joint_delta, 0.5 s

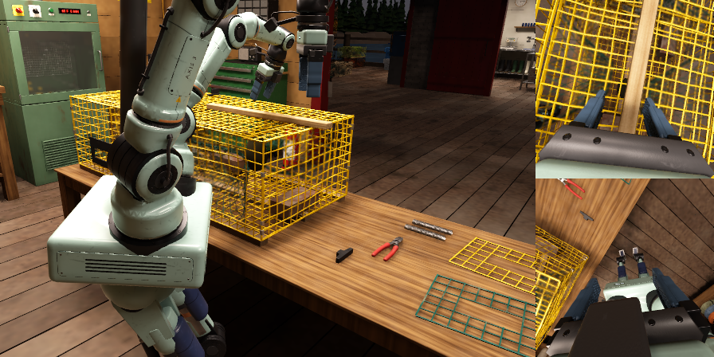R joints -42 16 4 84 -19 90 48, 297 17 1161, 0 0 -100, 0 -100 0, 94. L joints 28 23 -25 61 -24 78 -90, 236 650 1050, -31 29 -91, 69 72 0, 66. Torso joints 326. Camera 121 -916 1284, 9 94 -34, 100 -9 2

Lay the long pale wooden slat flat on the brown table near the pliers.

R500501500498500501500500 L522532507476515482482500
